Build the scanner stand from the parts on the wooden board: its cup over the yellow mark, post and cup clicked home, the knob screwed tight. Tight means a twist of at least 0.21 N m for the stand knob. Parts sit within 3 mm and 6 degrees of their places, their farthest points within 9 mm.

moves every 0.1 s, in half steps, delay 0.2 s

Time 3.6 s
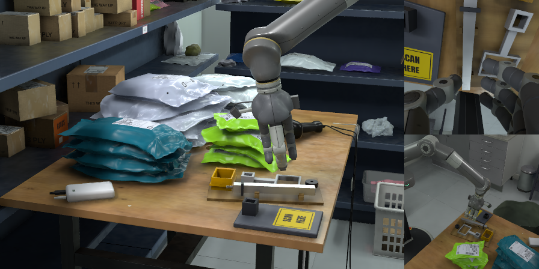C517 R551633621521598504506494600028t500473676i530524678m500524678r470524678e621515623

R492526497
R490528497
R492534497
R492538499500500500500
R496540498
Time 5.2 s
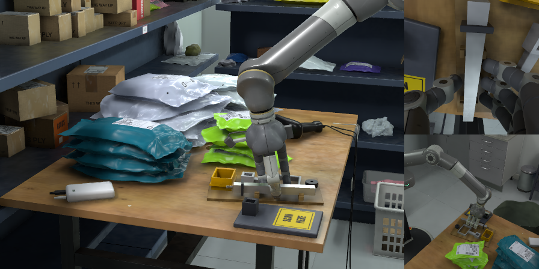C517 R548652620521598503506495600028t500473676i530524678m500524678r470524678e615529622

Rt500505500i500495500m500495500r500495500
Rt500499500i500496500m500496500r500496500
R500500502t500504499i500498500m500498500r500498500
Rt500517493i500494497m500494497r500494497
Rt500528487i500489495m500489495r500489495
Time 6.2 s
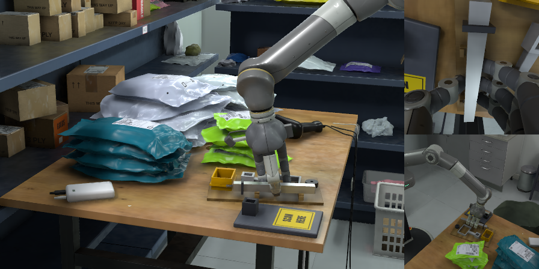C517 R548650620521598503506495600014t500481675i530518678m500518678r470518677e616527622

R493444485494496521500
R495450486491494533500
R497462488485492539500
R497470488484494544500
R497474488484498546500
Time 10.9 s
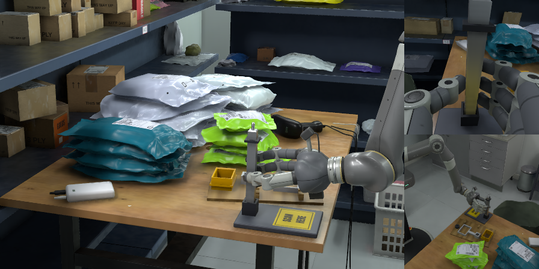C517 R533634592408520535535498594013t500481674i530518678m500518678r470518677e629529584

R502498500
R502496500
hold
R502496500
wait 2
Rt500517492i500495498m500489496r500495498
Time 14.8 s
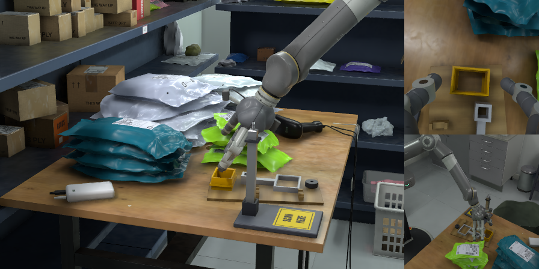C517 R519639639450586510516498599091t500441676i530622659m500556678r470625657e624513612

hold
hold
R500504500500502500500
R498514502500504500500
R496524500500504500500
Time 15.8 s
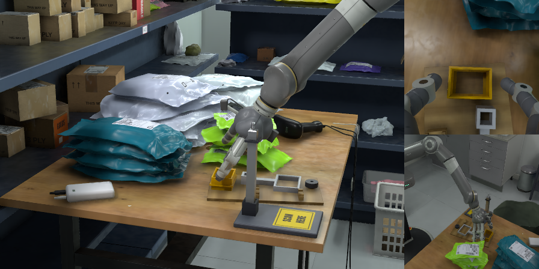C517 R518647639450586512520498598091t500441676i530622659m500556678r470625657e621519611

R500512500
R500508500
hold
hold
Rt500501500i500502498m500499500
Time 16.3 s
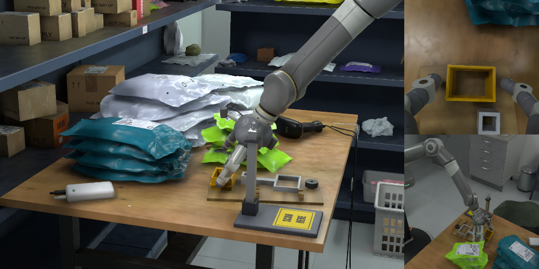C517 R518650639450586512520498598091t500441676i530622659m500556678r470625657e620521612

Rt500509500m500490500
Rt500512500m500488500
Rt500511500i500503497m500488500
Rt500509500m500495500
Rt500499500m500499500
Rt500511499i500501499m500480497r500496503
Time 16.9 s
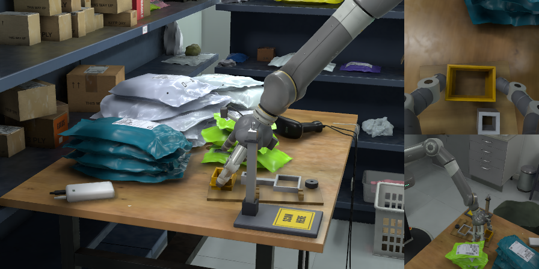C517 R518650639450586512520498598072t500451676i530621660m500546678r470625657e620521612

Rt500523495i500498502m500462490r500493506
Rt500532492i500494505m500452484r500493506
R500494500i500492506m500455484r500492506
R502482502t500532492i500492506m500454484r500492506
R506470501t500530493i500493505m500456486r500492506
R510460499t500528494i500494504m500458487r500492505
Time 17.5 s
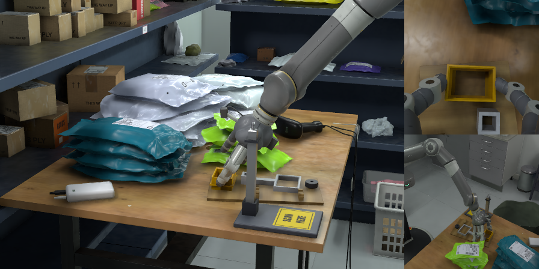C517 R518650639450586512520498598068t500452676i530614666m500544678r470616664e621520611

R520454500t500527494i500495503m500460488r500492505
R536452499t500526495m500461489r500492505
R558460499i500496502m500462489r500492505
R576472499500502500500t500525495i500495502r500492504
R586488499i500495503r500494503
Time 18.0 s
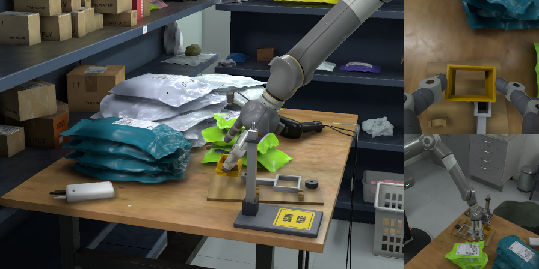C517 R525638639450586512520498598068t500452676i530606671m500544678r470605672e628507612

R590506498i500495503r500496502
R582520501500502498500i500494503r500496502
R566526500i500497501
R546528498
R528528498i500498500
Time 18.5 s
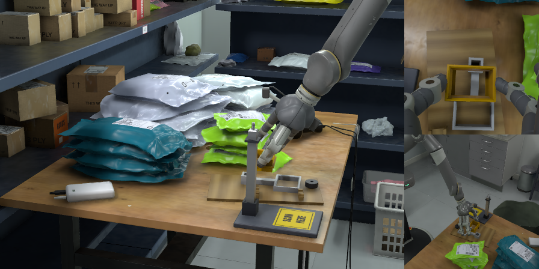C517 R548638639450585513522497598068t500452676i530598675m500544678r470596676e634495626

R514520499
R504508500
hold
hold
hold
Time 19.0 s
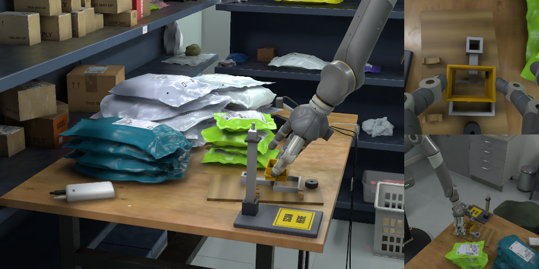C517 R553643638450586513521497598068t500452676i530595676m500544678r470595676e633496630

R502500502
R510500501
R518500500
R522502500
R522504498
R520506500
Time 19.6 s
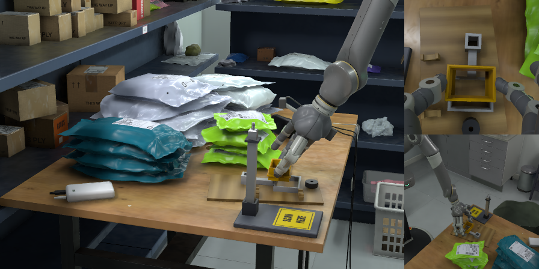C517 R556644638450586513522497598068t500452676i530595676m500544678r470595676e633495632

R520510500
R512514499
R504518500
R500518500
R502518500
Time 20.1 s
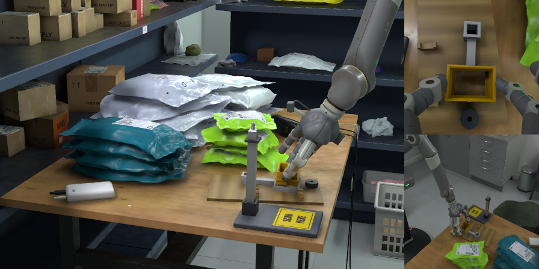C517 R560647638450586513522497598068t500452676i530595676m500544678r470595676e632497635

R502516500
R500512502
R500510502
hold
hold
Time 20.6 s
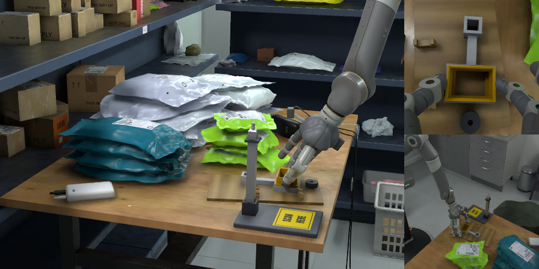C517 R560650638450585513521498598068t500452676i530595676m500544678r470595676e630499637

R500516500
R500524500
R500528502
R502532502500502498500
R500532502
R500528502t500527495i500499501m500460489
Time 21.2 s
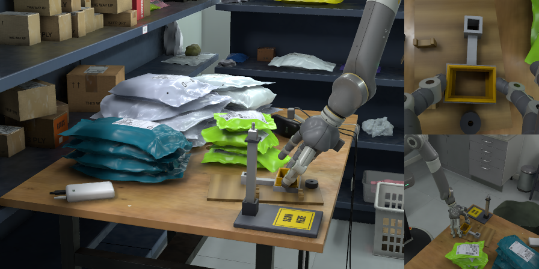C517 R560650638449585513521498598068t500453675i530595676m500544677r470595676e630500638

R500520502
R500512502t500527494m500458488
R500502502
R500494502
R500488502
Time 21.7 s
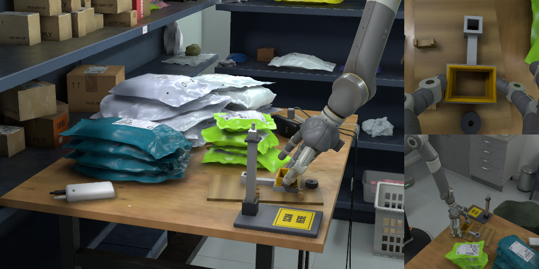C517 R560650638450585513522498598068t500453675i530594676m500544677r470595676e630499637

R502484500
R502486500t500530493m500455486
R500490500t500532492m500453484
Rt500533492m500452484
R500498500
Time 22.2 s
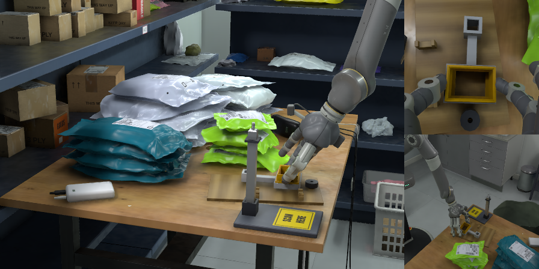C517 R560647638450586514522498597068t500452675i530594677m500544677r470595676e632497635

hold
hold
R492500497
R483500491
R479500484
R476500478
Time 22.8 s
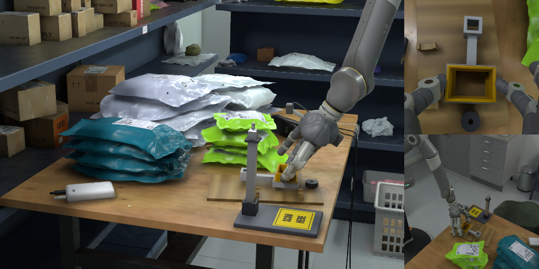C517 R558647637450586513522498597068t500453675i530594677m500544677r470595676e632497634

R478502472
R481504469
R490508475
R495508484
R497508494
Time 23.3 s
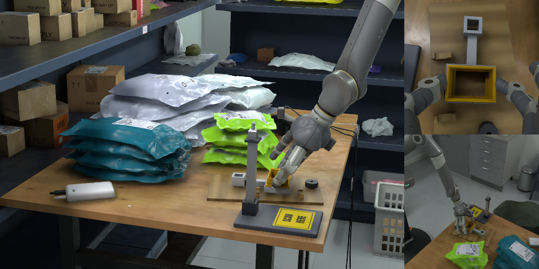C517 R553649630451586514522498597068t500453675i530594677m500544677r470595676e630500625

R500508498
hold
hold
hold
R500500500t500517497m500474495
Rt500501500m500499500
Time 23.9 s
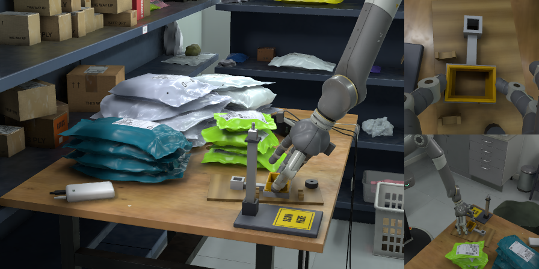C517 R553650629450586514522497597068t500452675i530594677m500544677r470595676e629501625

Rt500499500m500501500
R500498500t500497500m500502500
R496488502t500487500i500529482m500498500r500528482
R488476503t500494501i500527484m500486499r500526484
R474468506t500507500i500516490m500478497r500516490
R459466510t500523498i500499500m500465491r500496502
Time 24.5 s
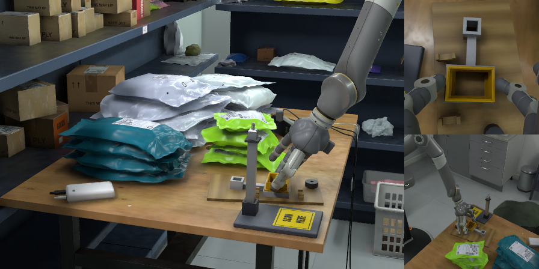C517 R551647630450586514522497597076t500444676i530615665m500544677r470614666e630500623

R449472512500500496500t500523497i500493505r500492506
R445478513499502492500t500495500i500509493m500526504r500510492
R441480511501502492500r500512491e498548402
R439486511501502492500t500484501r500511491e488554435
R447498517501502492500e482556459
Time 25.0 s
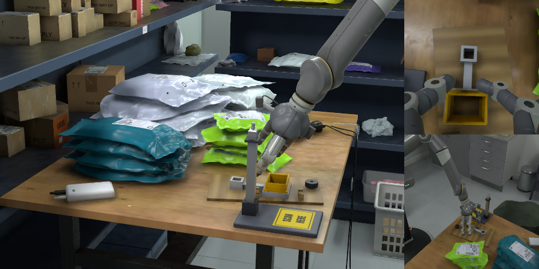C517 R537640632454588513523497597060t500454676i530621660m500537678r470620661e631505603

R463510509e482544481
R478512504e486528495
R490506503500500500500e492512501
hold
hold
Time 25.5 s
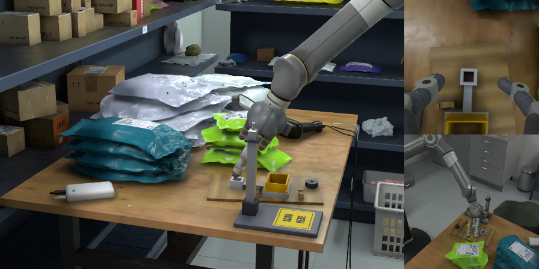C517 R528641635458590514523496597082t500446676i530624657m500552678r470625657e628516598

hold
R500510500500502500500t500507500m500494500
R500518500t500512500m500488500
R498526498500502500500t500512500
R498528498t500512500m500488500
R500530498t500504500m500494499r500499501
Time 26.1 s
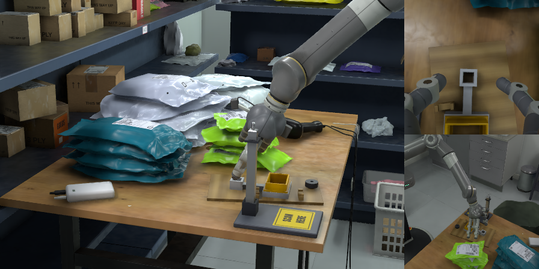C517 R528644635459590515524496597068t500453676i530624657m500545678r470625657e626518598

R500528500t500514497i500497503m500479495r500495504
R500522500t500502499i500500499m500496499r500500499
R500516500t500513498i500498502m500482496r500497503
R500510500t500498501i500502498m500508502r500503497
R502506500
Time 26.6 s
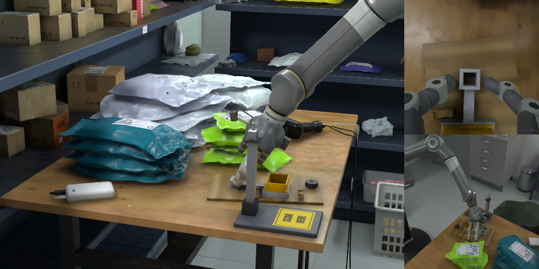C517 R528652635459590515525495597040t500465675i530623659m500528676r470622659e624522598

hold
Ri500503498m500505501
Rr500503497
Ri500502498r500503497
Rt500503500i500501499m500496500r500506495
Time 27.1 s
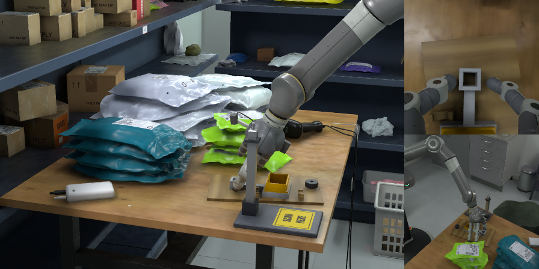C517 R528653635458590515525496597048t500464675i530623658m500535678r470619662e624523599

Rt500511500m500488500
hold
Rt500511500m500489500r500503497
Rt500506498i500498502m500490497r500499500
Rt500516494i500493506m500474489r500496503
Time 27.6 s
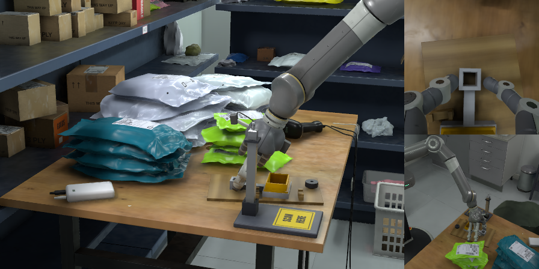C517 R528653635459590515525496597031t500471676i530625657m500525678r470624658e624523599

Rt500526489m500460479r500494505
Rt500528488i500492506m500458478r500494505
R500498500t500529488i500492506m500457478r500495504
R500488500t500528488i500492506r500495503
R500474500i500492505r500496503
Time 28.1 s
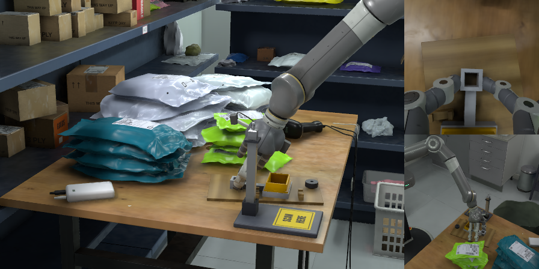C517 R528653635459590515525496597026t500474675i530617663m500523677r470614666e624523599

R502460498i500492505r500497502
R502448496i500492505r500495503
R501434492i500492505r500498501
R503422488i500492505r500498501
R504408480500502498500i500493503r500497502
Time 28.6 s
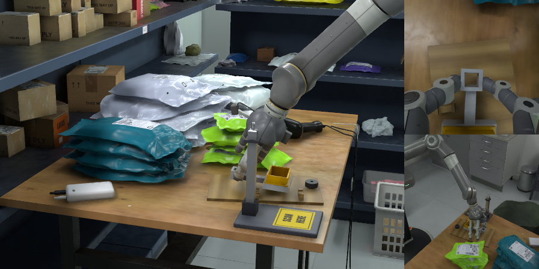C517 R528643634458590515525496597026t500474675i530605671m500523677r470607671e628516596

R506398471500504498500
R509394461500504498500
R512390451500504498500i500497501r500499500
R513390443502506496500
R513396437
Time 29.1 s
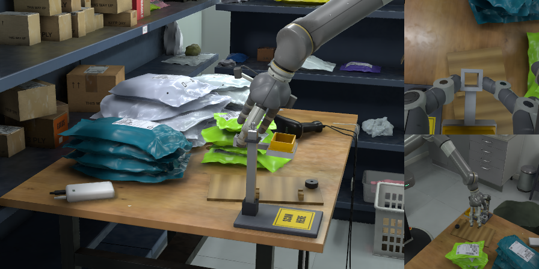C517 R530616626459590515527496596026t500474675i530597675m500523677r470604673e642504587

R514410429500504498500r500497501
R516422426500504498500r500495502
R516450428
R510478435r500495502
R506508457
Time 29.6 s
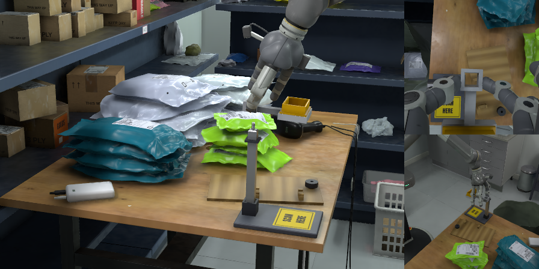C517 R534591608460590517531495595026t500474675i530595676m500523677r470599674e655499578

R504524482
R502518496
hold
R500498500
hold
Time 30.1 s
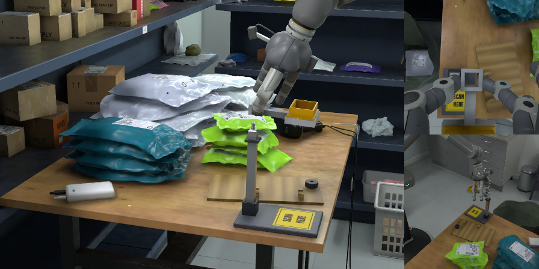C517 R535593600461590518531495595026t500474675i530595676m500523677r470596676e656501575

R500500498498502498500
R497500490
R494502482500500496500
R494504478499498494500
R492508481
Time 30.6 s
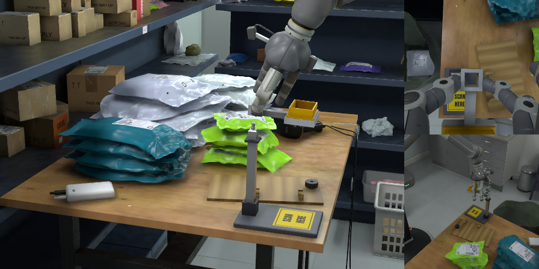C517 R535593598462591517531495595026t500474675i530595676m500523677r470596676e655502574

R492510481498500496500
R494514478
R497518486498500498500
R500520496
R500520502
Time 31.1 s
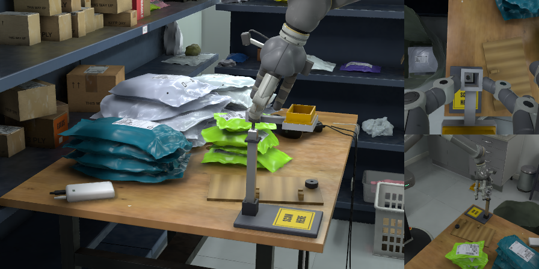C517 R533597592465592516531495595026t500474675i530595676m500523677r470596676e652506573

R502520502
R502520500
R500520500
R500518500
R502514500e499512492
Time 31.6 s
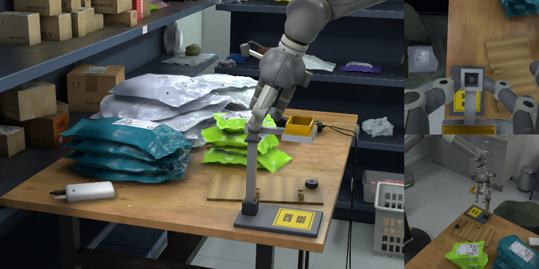C517 R533603592465592516531496595026t500474675i530595676m500523677r470596676e651508573

R502510500500500504500e507508487
R502508500503500508500e513502487
R502502500503500506500
R502502500
hold
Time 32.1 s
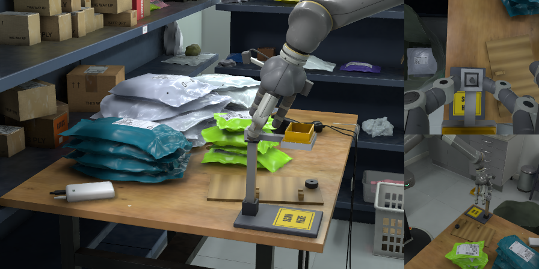C517 R533606592461591517531496595026t500474675i530595676m500523677r470596676e652510570

hold
R502504500500500500500t500515495m500477491
Rt500501500m500499500
Rt500498500m500501500
Rt500497500m500502500
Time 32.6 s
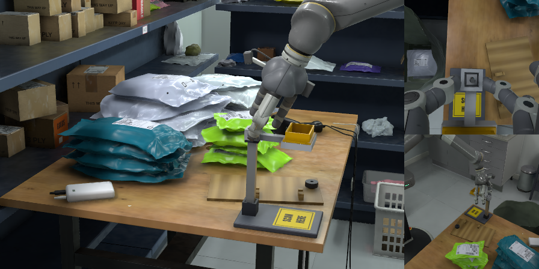C517 R533606592461590517531496595026t500474675i530595676m500524677r470596676e653510570

Rt500496500m500503500
Rt500492500i500509496m500508500r500508496
Rt500491500i500519490m500509500r500516491
Rt500494500i500520489r500517490
Ri500518488m500503500r500516490
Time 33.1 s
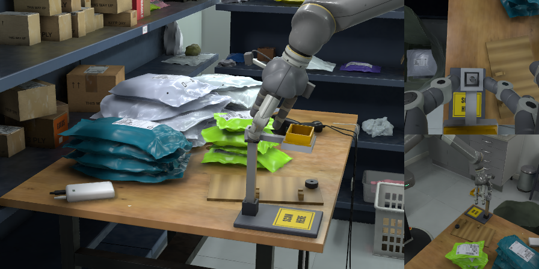C517 R533606592461591517531496595039t500468675i530599674m500530678r470599674e653510570

Ri500513490r500513491
R500490502i500509492r500511492
R500474502i500506495r500507494
R502456504r500504496
R507438507
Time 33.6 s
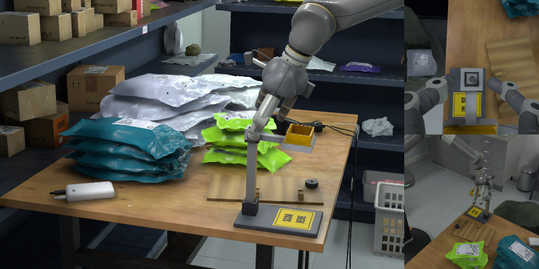C517 R533605592461591517531496595048t500463675i530622659m500535678r470622659e653509570

R518428521502496498500
R531422539503488494500r500503497
R545442560507474489500r500503497
R561480575510458481500r500503497
R565516579514446477500r500506495
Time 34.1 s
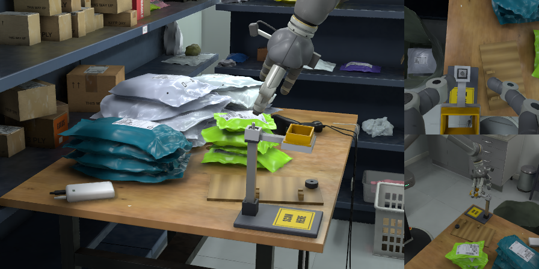C517 R538587599462591516524493597048t500463675i530625657m500535678r470619662e660495578

R561540577514440477500
R558556569512438477500
R556564563512438477500
R551570560510438477500
R549578554506436477500
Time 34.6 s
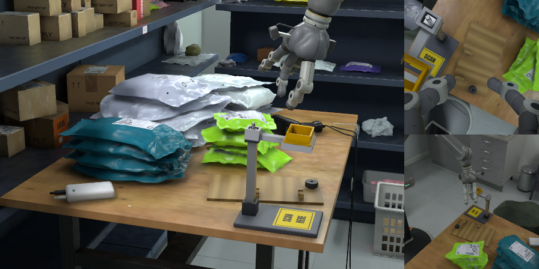C517 R556595619474596510468481593048t500463675i530624657m500535678r470624658e659483596

R544584550504436480500
R542588547502436482500e454518546
R537590537501442484500
R533594529501452486500
R528592520499466490500
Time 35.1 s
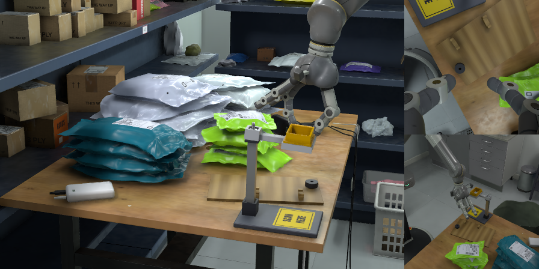C517 R569619633489599504417488555048t500463675i530624657m500535678r470624657e647486610

R519580508500484496500
R512564501500496500500
R507548493
R502528496
R500510498
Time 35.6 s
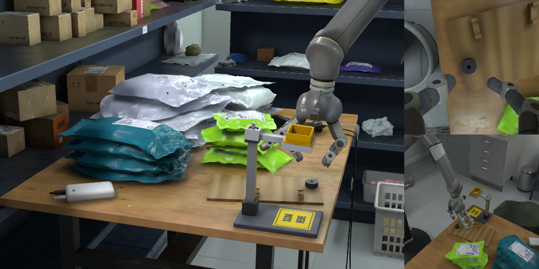C517 R574641636494600502407494536048t500463675i530624657m500535678r470624657e636495615

hold
hold
hold
R500508500500498500500
R500516500
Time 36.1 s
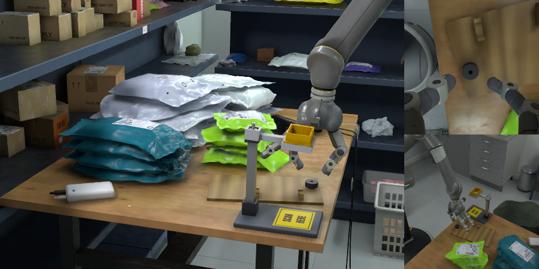C517 R574643635494600502407494536048t500463675i530624657m500535678r470624657e636496615

R498522502
R498526502
R500526500
R500524500
R500520500
